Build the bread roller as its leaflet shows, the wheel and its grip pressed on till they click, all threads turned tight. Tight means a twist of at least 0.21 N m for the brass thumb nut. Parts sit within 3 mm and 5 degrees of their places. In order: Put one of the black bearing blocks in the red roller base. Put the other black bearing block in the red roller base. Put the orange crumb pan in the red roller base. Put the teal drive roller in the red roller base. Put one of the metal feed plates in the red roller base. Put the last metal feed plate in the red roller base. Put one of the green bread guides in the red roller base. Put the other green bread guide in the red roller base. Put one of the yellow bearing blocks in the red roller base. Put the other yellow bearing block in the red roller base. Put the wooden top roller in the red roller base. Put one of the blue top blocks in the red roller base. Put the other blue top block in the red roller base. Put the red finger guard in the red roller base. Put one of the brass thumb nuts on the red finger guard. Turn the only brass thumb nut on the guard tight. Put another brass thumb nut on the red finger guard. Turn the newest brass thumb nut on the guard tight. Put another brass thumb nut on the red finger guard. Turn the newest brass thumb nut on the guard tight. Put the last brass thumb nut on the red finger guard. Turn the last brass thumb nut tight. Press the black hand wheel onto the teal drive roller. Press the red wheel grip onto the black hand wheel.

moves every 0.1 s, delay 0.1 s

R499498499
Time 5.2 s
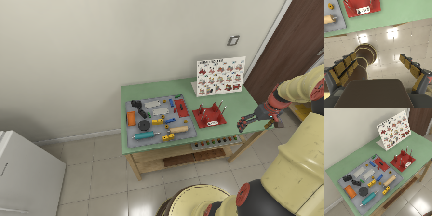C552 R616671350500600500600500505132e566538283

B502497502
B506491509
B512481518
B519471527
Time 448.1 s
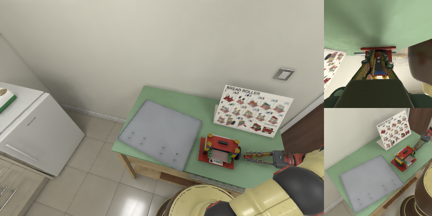C552 R633732332413543525472500404019e636616290

hold
hold
R499499499
hold
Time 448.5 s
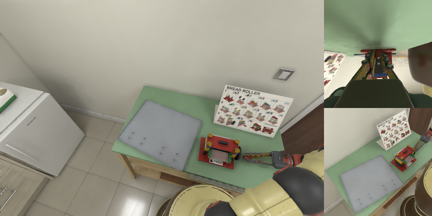C552 R633733332414544525472500404019e636616291

hold
hold
R497498499
R496498499
hold
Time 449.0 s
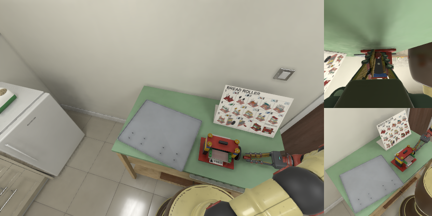C552 R632733332414544525472500404019e636616291

hold
hold
R494497500
R488497501
R485497502500500499500
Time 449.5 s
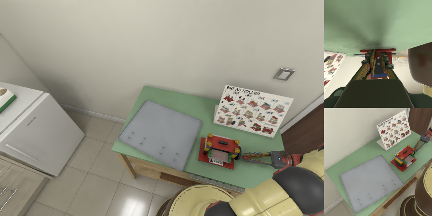C552 R630733332414544525472500404019e635614291

R486497502
R489497502
R491498502
R492498501
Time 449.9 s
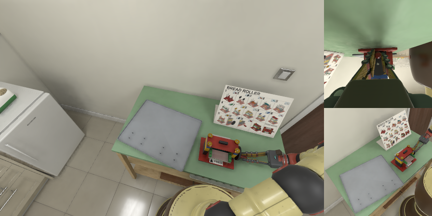C552 R626732333414545525472500404019e634612293

R493498500
R496498500
Re503500502
hold
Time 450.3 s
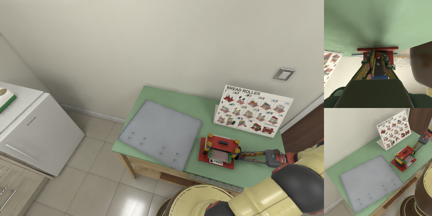C552 R624732334414545525472500404019e634611293

hold
hold
hold
R495498500
R491498501
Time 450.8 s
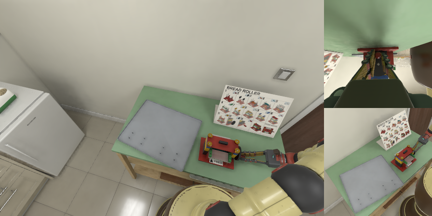C552 R624732334414545525472500404019e634611293

R489498502
R489498502
R489498501
R487498501
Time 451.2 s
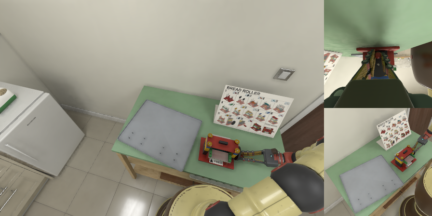C552 R621732335414545525472501404019e632609294

hold
hold
hold
R493499500
R497499499
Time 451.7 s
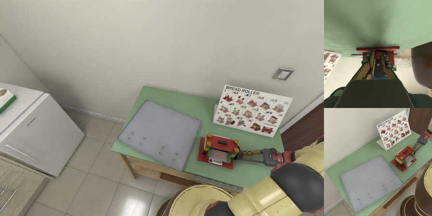C552 R619732335415546525472501404019e630609295

R500499498
R503498498
R504498497
R506498497
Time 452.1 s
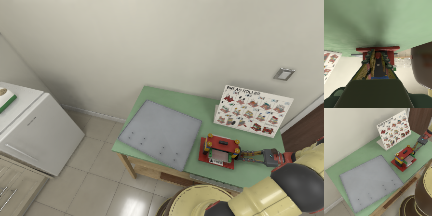C552 R622732334414545525472500404019e633610294

hold
hold
R502498498
R500498499
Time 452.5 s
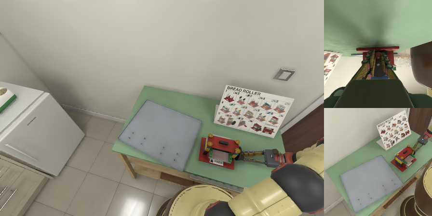C552 R623732334414544525472500404019e634611293

R499498499
R498498499
hold
R498498499500500500517
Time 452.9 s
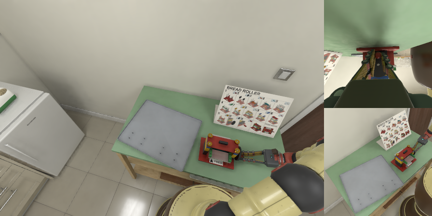C552 R622732334414544525472500404019e633611294

hold
hold
hold
hold
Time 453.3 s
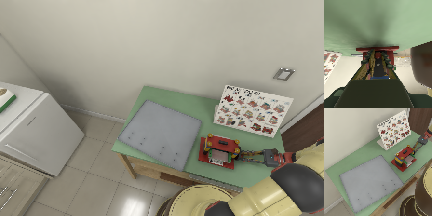C552 R622732334414544525472500404028e633611294

hold
hold
hold
R505495497
R512491495
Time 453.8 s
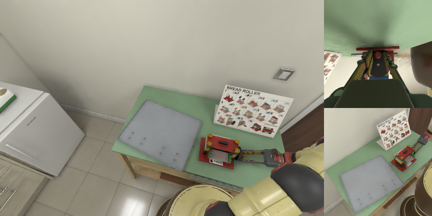C552 R622732334414544525472500404036e633610294

R522483493
R526476491
R526466492
R521459493
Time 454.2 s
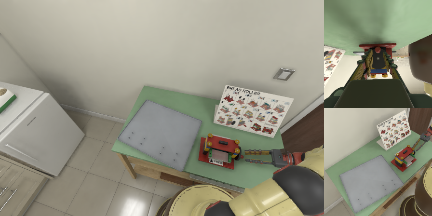C552 R631723331414544525472500404036e634607290

R516457495
R510461495
R505470497500500500500
R504479498
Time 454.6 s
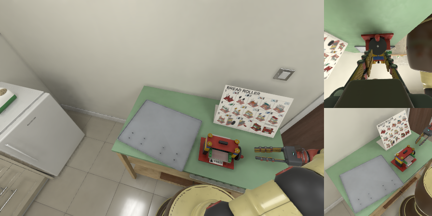C552 R637709330414545526472500404036e633597287

R502489499
hold
hold
hold
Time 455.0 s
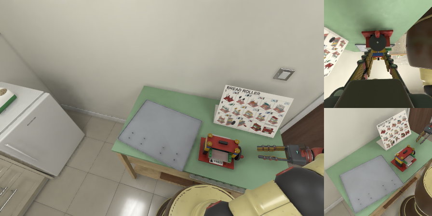C552 R638706330414545525472500404036e632596286

hold
hold
hold
hold
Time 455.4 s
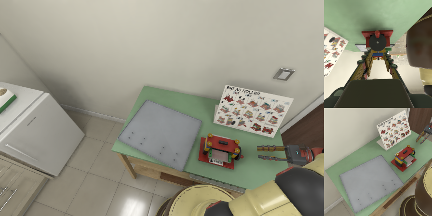C552 R638706330414545525472500404036e632596286

hold
hold
hold
hold
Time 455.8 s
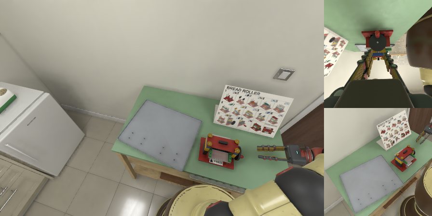C552 R638706330414545525472500404036e632596286

done
